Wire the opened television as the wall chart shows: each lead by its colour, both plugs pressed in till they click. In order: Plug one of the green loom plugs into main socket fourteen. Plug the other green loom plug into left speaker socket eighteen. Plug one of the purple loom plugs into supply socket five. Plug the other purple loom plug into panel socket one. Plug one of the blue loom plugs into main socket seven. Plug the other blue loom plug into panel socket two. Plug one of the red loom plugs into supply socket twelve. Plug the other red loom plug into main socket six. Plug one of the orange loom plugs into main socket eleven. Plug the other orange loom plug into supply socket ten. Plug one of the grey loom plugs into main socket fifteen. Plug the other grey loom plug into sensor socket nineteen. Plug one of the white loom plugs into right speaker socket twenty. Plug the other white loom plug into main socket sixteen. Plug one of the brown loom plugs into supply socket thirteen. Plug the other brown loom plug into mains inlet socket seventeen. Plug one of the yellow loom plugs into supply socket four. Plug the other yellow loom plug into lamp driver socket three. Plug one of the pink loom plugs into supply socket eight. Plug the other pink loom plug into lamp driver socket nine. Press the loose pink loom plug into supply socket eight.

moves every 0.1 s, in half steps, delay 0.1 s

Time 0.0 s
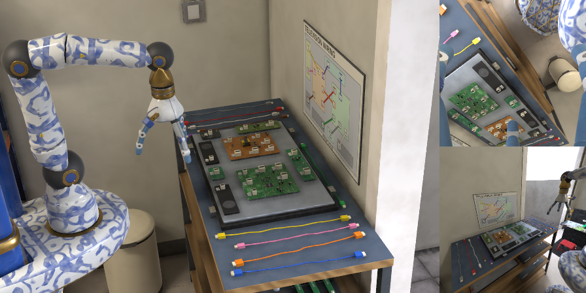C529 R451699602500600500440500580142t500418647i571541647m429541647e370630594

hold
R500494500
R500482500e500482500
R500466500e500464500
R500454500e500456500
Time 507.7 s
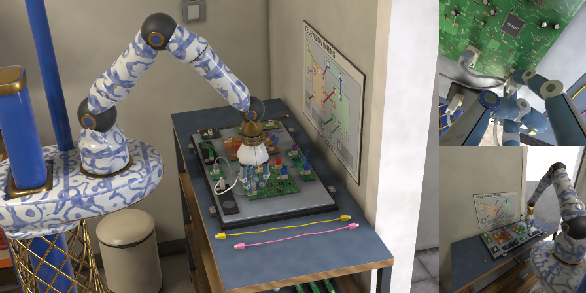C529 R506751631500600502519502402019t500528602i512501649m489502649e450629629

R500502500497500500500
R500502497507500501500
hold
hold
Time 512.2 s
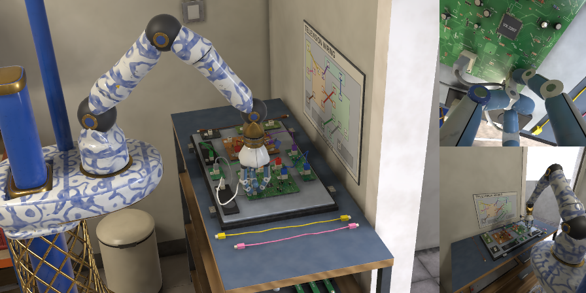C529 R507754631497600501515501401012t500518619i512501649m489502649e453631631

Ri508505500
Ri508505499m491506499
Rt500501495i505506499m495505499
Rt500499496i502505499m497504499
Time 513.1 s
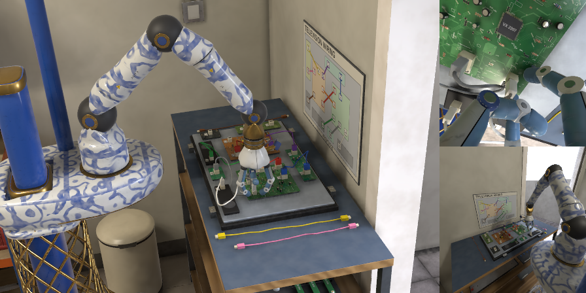C529 R506755630497600501515502401035t500527599i521512647m479512647e453632631

R502486489t500501501
R503472481
R503456476t500501502
R505434474t500501502
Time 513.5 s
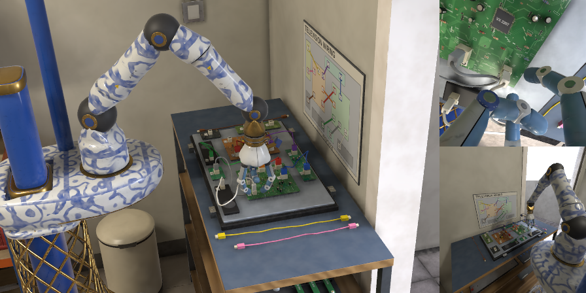C529 R507748627497600501515501401035t500528601i521512647m479512647e450629630

R505416480t500500502
R506410500500494497500t500500501
R508412527501484493500e454466509
R514424559502472489500
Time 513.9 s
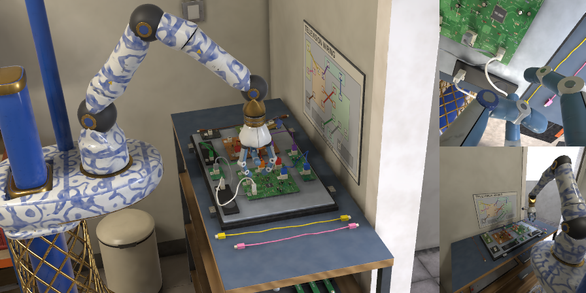C529 R508732626499600501518501402036t500528602i521512647m479512647e443624631

R516442583504464484500
R520464605502458480500
R524480619500454479500
R525492626499454477500
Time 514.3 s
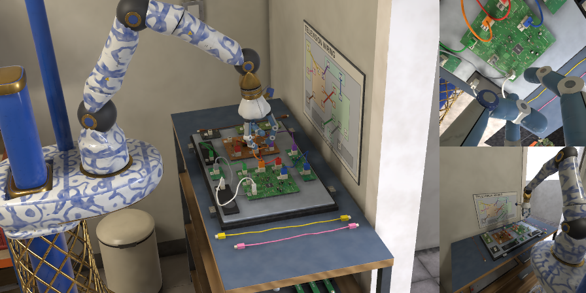C529 R513720646512599504546498411036t500528603i521512647m479512647e435618636

R525500629496454478500
R524504633495454476500
R524508633495456476500
R524508633493456475500
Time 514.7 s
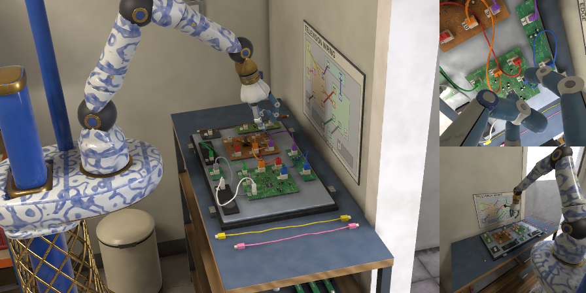C529 R518720675527596507572485433036t500529602i521512647m479512647e436618644

R526508632490458475500
R527508633489458474500e527522557
R526510632488460475500
R526508632486460474500
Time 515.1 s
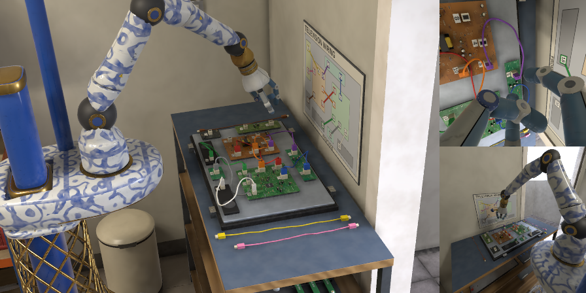C529 R525722708543590511586464464036t500528602i521512647m479512647e442623659

R526508632485460472500
R525514623485464475500
R523520614485468475500
R521530595489476479500
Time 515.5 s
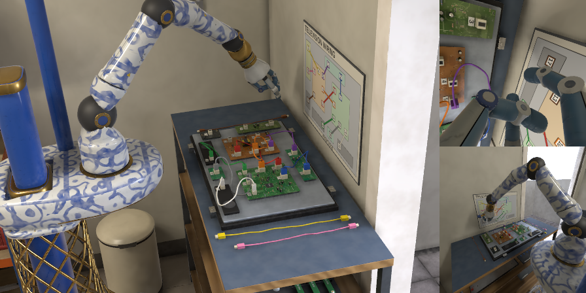C529 R530725736554583515584446494036t500528602i521512647m479512647e446632677

R518540579492484485500
R515548563492488488500
R514554556493490490500
R512556552494492492500
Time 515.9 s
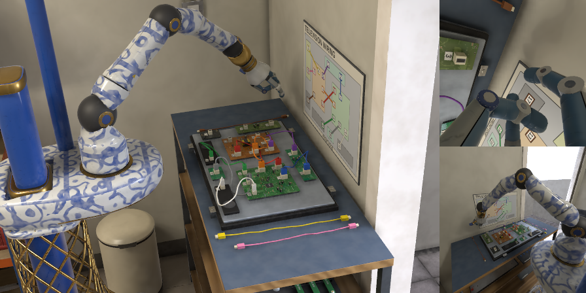C529 R532734750559579516580440505036t500528602i521512647m479512647e448640687

R512556549497492492500
R512554549497492492500e513562539
R512556549495492493500
R513552545495494493500
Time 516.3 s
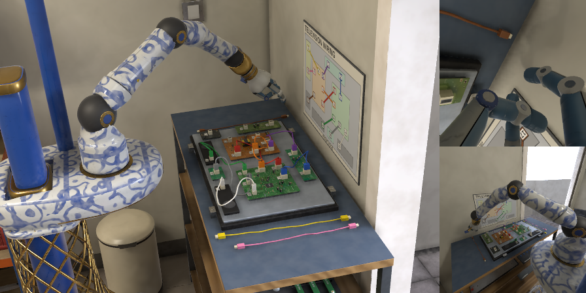C529 R535746761562577517576436512036t500528603i521512647m479512647e451653696

R510542536497494494500
R507530525498496496500
R506518514498498496500
R503508506
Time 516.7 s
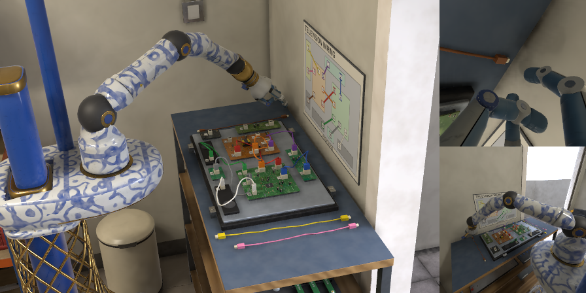C529 R536754769563575517574434517036t500528602i521512647m479512647e452666702

hold
R501500499
hold
R501502499
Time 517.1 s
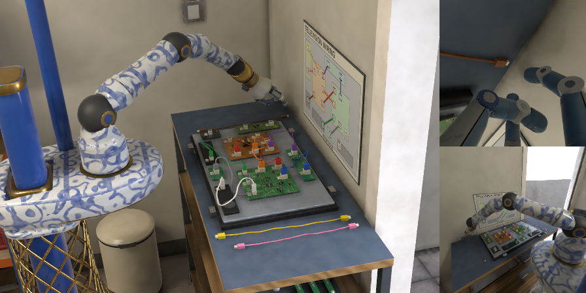C529 R537755769564575517573434517036t500528603i521512647m479512647e452667703

R501508499
R503518500
R503532500
R503542497
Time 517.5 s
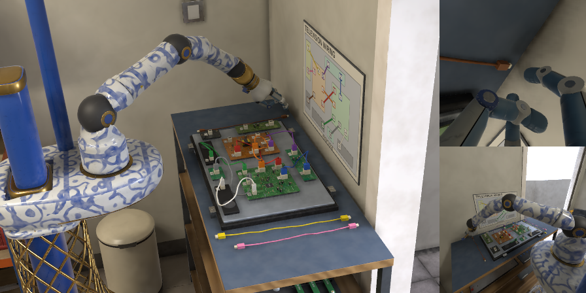C529 R537759769564575517573434517036t500529602i521512647m479512647e452671704

R501538499500500503500
R500532500
R503520500
R500510500
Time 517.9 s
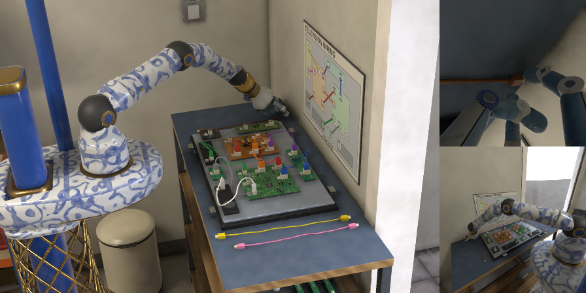C529 R537766769563576516574435517036t500528603i521512647m479512647e453675705

hold
R500500500
hold
hold
Ri491496500m509495500
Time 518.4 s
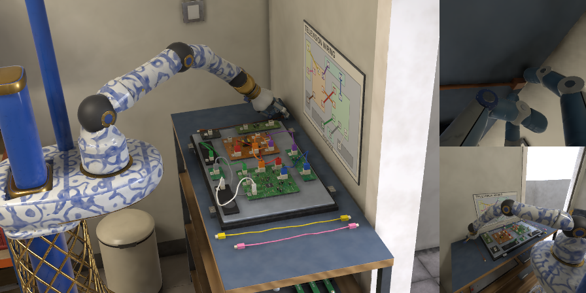C529 R538766769563576517574435517036t500528603i521512647m479512647e453676705

Ri491496501m508495501
Ri491495500m509495500
Ri489494498m511494498
Ri488493497m511494498
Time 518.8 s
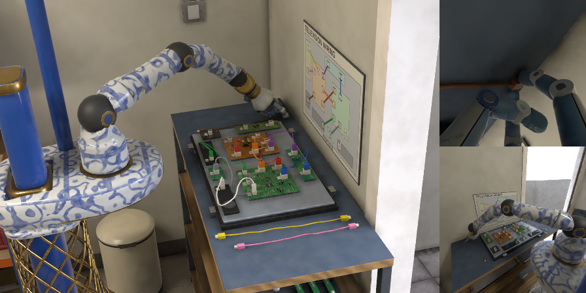C529 R538766769563576517574435517025t500529602i514508648m486508648e454676705

Ri488492496m511493497
Ri487491494m513492495
Ri488492494
Ri488493494
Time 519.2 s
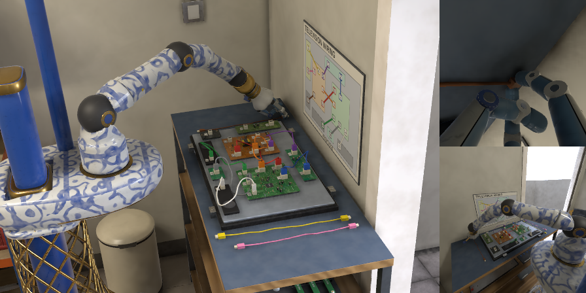C529 R538765769563575517574434517020t500528603i512505649m488506649e453676705

Rm512494495
Ri487494494
hold
R499506499t500500499i487495494m512495494
R499494499
R499478499
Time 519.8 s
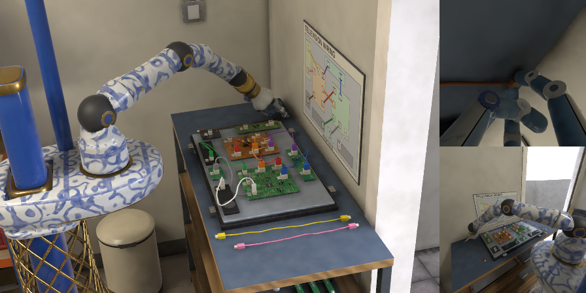C529 R538765769563576517574435517019t500528602i511504649m488504649e453675705

R500466500
R500468500
R500480500
hold
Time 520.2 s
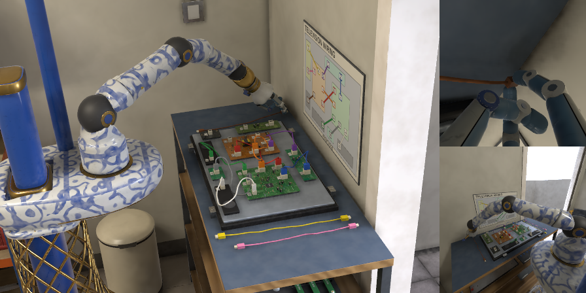C529 R537759769563576517574435517019t500528602i511502649m488503649e453671704

hold
hold
hold
R497494497
R491488498
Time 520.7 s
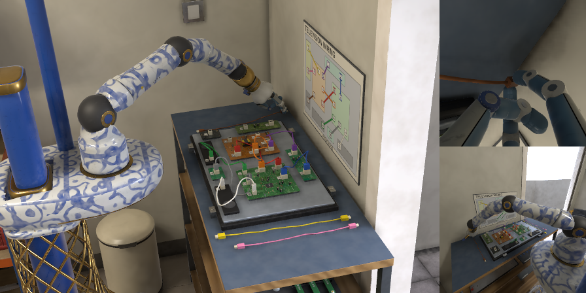C529 R537759769563576517574435517019t500528602i511502649m488503649e453670704

R484480496
R477470495500500503500
R470460494499502504500
R464450492497502506500
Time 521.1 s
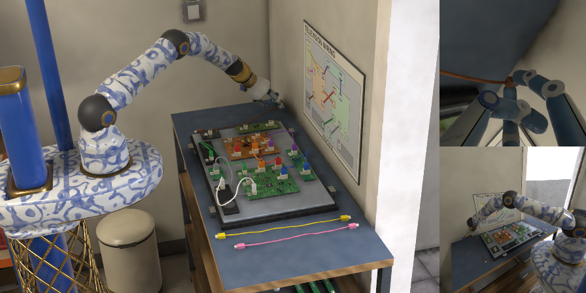C529 R533754768562576517574435517019t500528602i511502649m488503649e451665703

R454440491497500506500
R447428487499500507500
R438418484499500507500e474422463
R431410483498500509500
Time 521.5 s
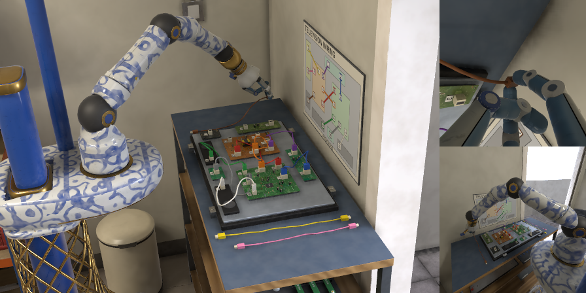C529 R523739766559579516577438517019t500528602i511502649m488503649e446651699

R427402482496500510500
R424398482496500510500
R424398482496502510500
R427402485496504513500
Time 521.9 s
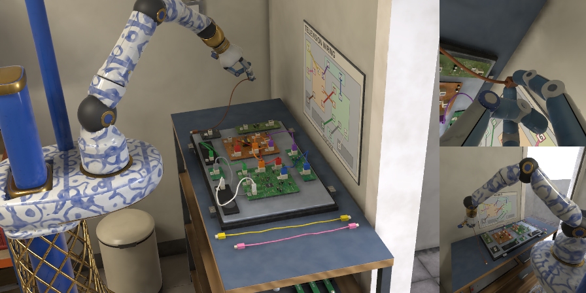C529 R506718761555582515580443519019t500528602i511502649m488503649e437633689

R434412489496508516500
R442418490496514516500
R447428492498518517500
R453440495498522520500
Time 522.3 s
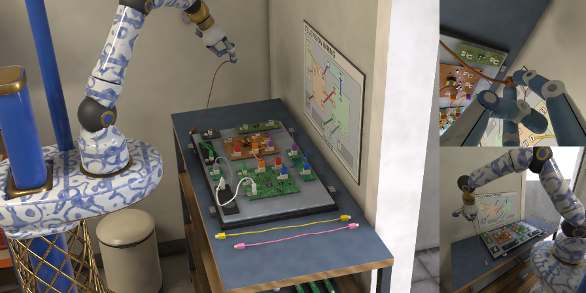C529 R492699759547587510586452514019t500528602i511502648m488503649e429624681

R463452493500528521500
R470462494501534523500
R474472495504540525500
R481484497505544527500
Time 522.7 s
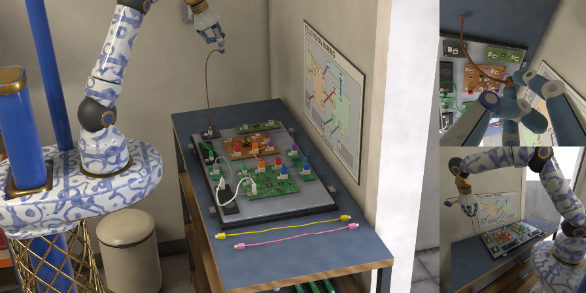C529 R484689757534594502594466493019t500528602i511502648m488503649e428623682

R487494496507548528500
R493500499507552528500
R497502500511552526500
R499504504514554526500
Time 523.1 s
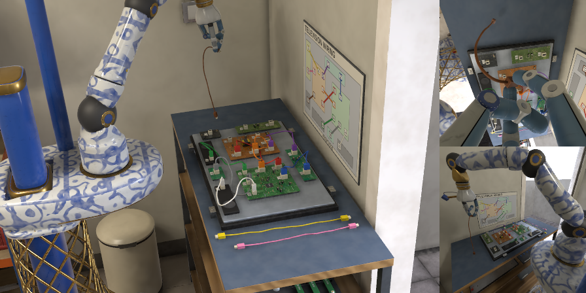C529 R481688757511599499587490452019t500528602i511502648m488503649e433629686

R503504508518554525500
R509504517519552523500
R515504525519550520500
R518504530521546516500e527516497
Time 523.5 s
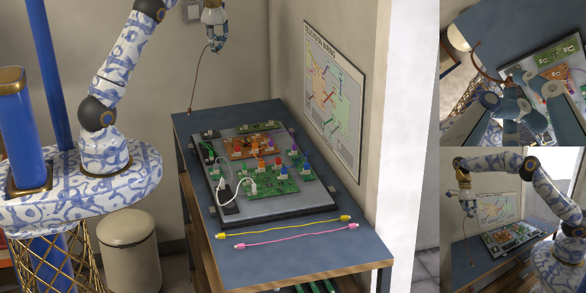C529 R481689759496600509565509424019t500528602i511502648m488503649e437632686

R521504533520544513500
R523502532519538512500
R523504532516532509500
R521502530513526507500
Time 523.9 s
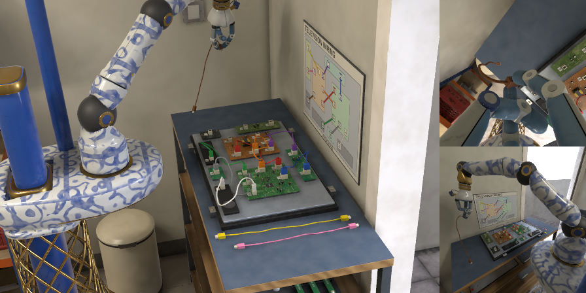C529 R486689767491597525536526410019t500528602i511502648m488503649e442635687

R520502529512522505500
R518500525510518504500
R515500516507512501500
R510500509506506500500
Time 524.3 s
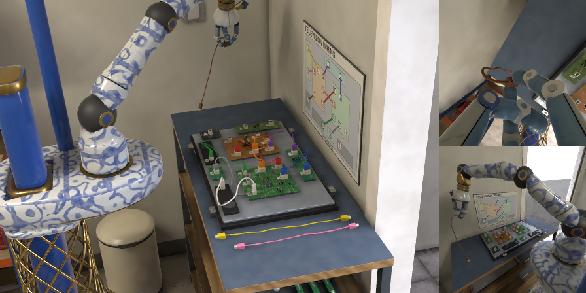C529 R490690774492594534520534408019t500528602i511502648m488503649e445640689

hold
hold
hold
hold
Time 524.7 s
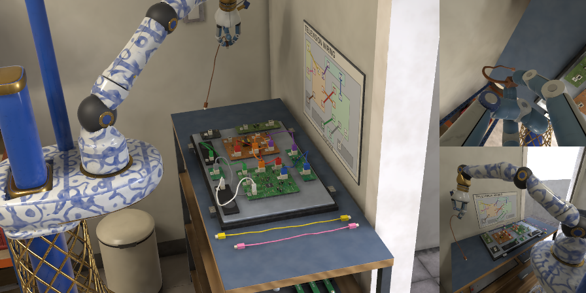C529 R491690774493593535519536409019t500528602i511502648m488503649e445640689

hold
R498504496
R494510489
R489518476501500501500
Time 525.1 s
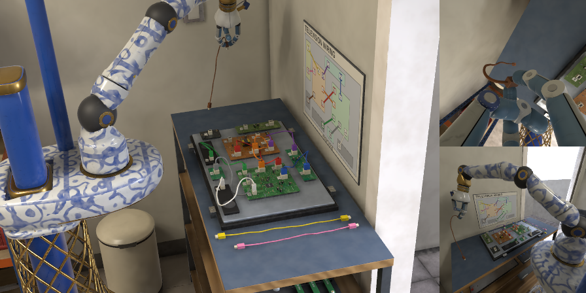C529 R491691774493593535519536409019t500528602i511502648m488503649e445639689

R486526462504500501500
R483534441507500501500
R481540423511500502500
R482542407516500504500
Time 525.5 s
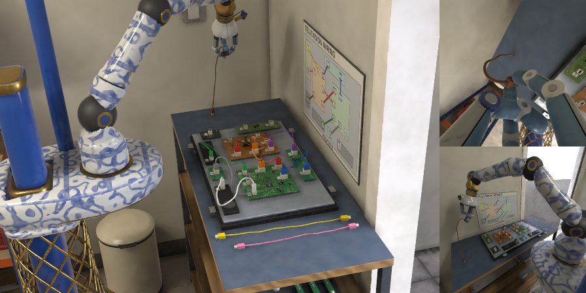C529 R487698761492591540518541411019t500528602i511502648m488503649e441627674

R484546396519500506500
R485552389523500507500
R488560386526500507500
R490568390527498506500e519498414
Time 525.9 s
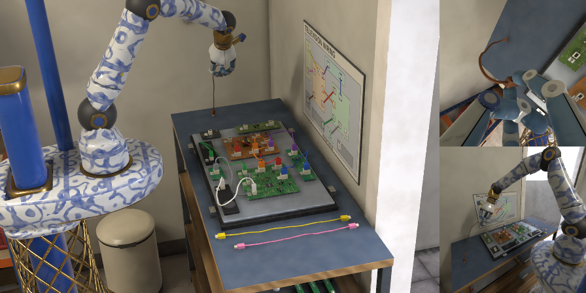C529 R484710738490582556516557419019t500528602i511502648m488503649e437619655

R491576400526498507500e539516413
R492582411524500506500
R492584425522498506500
R493580439516498504500
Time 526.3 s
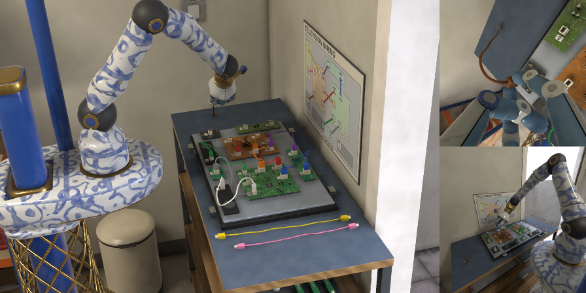C529 R482725720487572568514570430019t500528602i511502648m488503649e444623641

R495574452509500502500
R497558468504500501500
R498542479
R498528487
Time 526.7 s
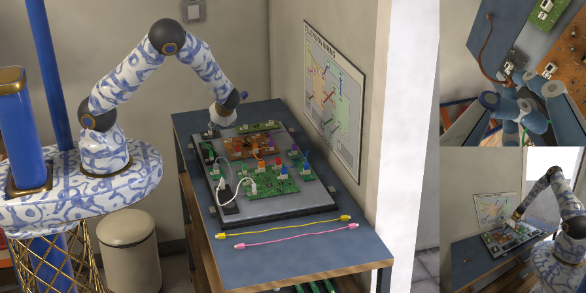C529 R482740711486567573513575435019t500528602i511502648m488503649e456635628

R500516494
R500508497
hold
hold
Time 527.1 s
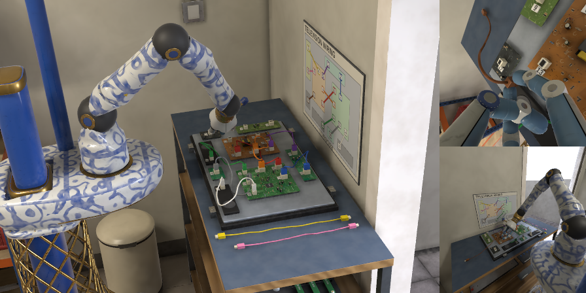C529 R481743710486567573513574434019t500528602i511502648m488503649e457636627

hold
hold
hold
R500498500
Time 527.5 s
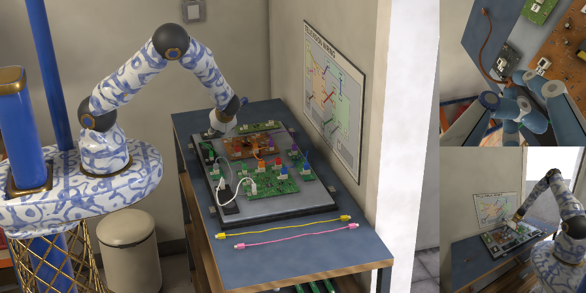C529 R481742710486567573513574434019t500528602i511502648m488503649e457636627

hold
hold
hold
R510502501501500501500
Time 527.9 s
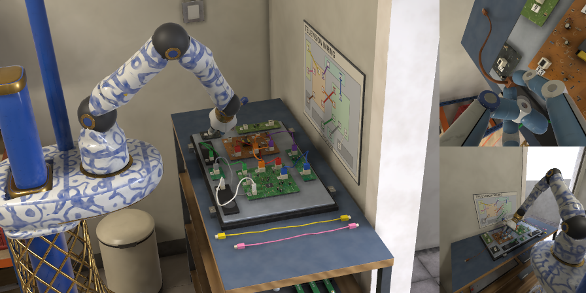C529 R481742710486567573513574434019t500528602i511502648m488503649e457636627

R521504500502498504500
R536510503500498506500
R543514504500498506500
R537516504502498504500
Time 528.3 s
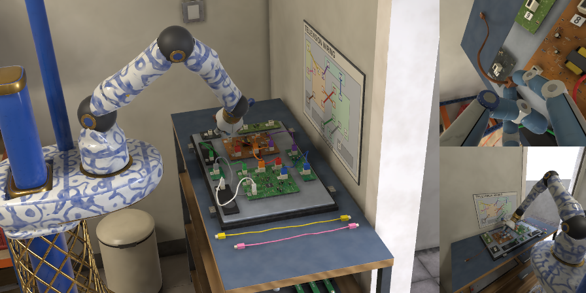C529 R487744710483566573511575435019t500528602i511502648m488503649e459639629

R521516503500500503500
R507514504
R499508504500500500500
R497504500
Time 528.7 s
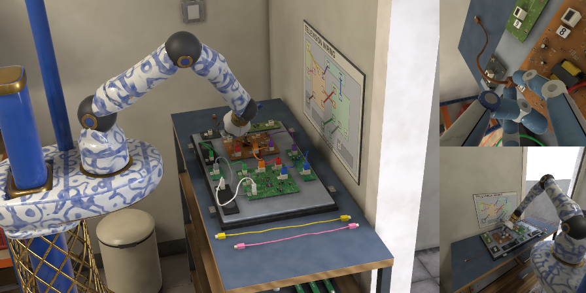C529 R491747711481565573510576435019t500528602i511502648m488503649e464643631

hold
hold
hold
R496502502
R492504503
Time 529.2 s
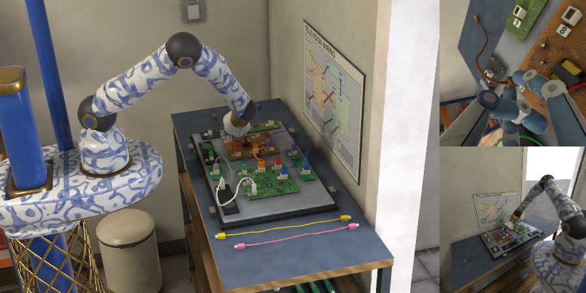C529 R491748711481565573510576435019t500528602i511502648m488503649e464644631

R492506503
R496506502
R499504501
R497504503
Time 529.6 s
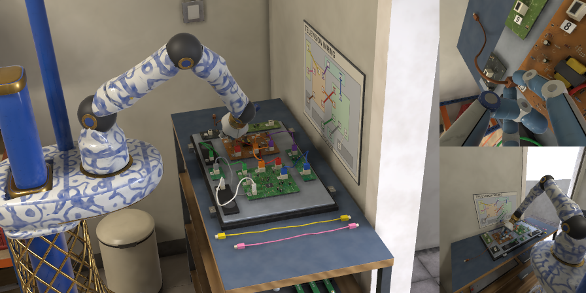C529 R489749712481565573510576435019t500528602i511502648m488503649e464644631

R499504501
R500506500
hold
R499504501
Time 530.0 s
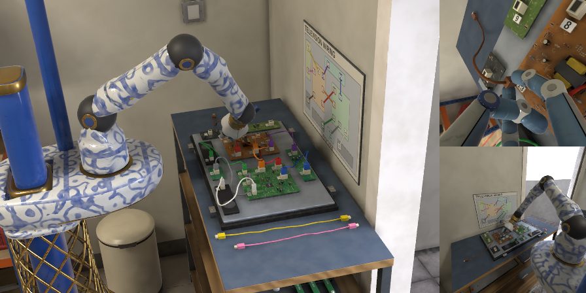C529 R489750712481565573510576435018t500528602i511500648m488501648e465645631

R499504501
hold
hold
R499498501
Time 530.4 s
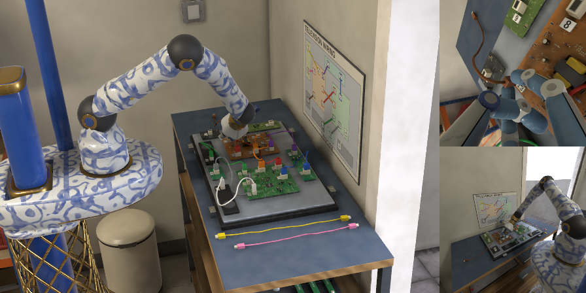C529 R489750712481565573510576436018t500528602i511499648m488500648e465645630

R499494501
R500492500
R500492500
hold
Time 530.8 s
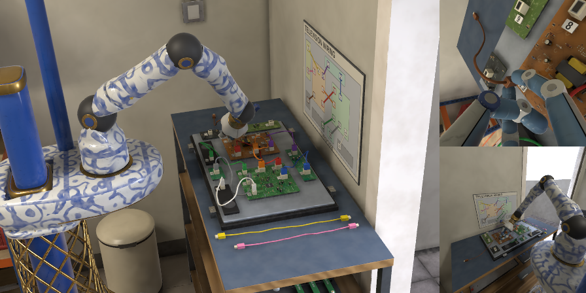C529 R489749712481565573511576435018t500528602i511500648m488501648e464644631

R500498500
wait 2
R506498497
R510498495
R504502498
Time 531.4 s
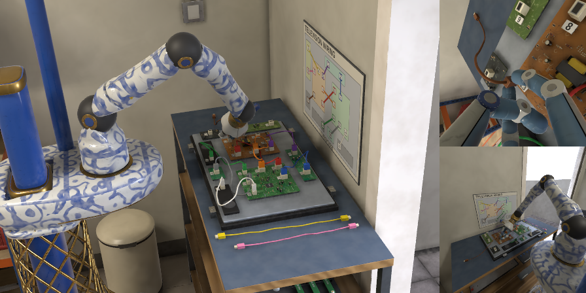C529 R490748712481565573510576435018t500528602i511501648m488501648e464644631

R497504500
R496504502
R496504502
R499506501
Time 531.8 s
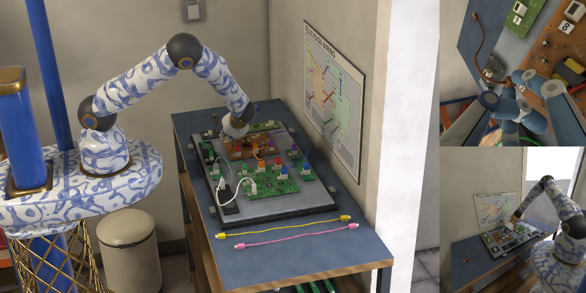C529 R490749712481565573510576435018t500528602i511501648m488501648e464644631

R500506500
R500504500
R500504500
hold
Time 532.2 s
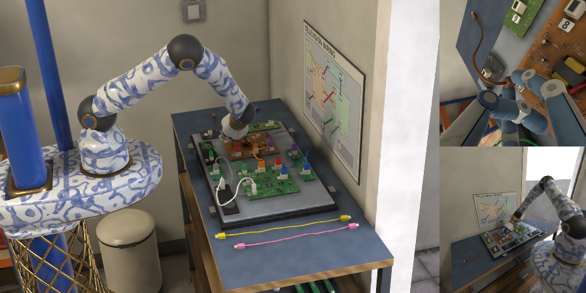C529 R490750712481565573510576436018t500528602i511500648m488501648e465645630

hold
hold
hold
hold
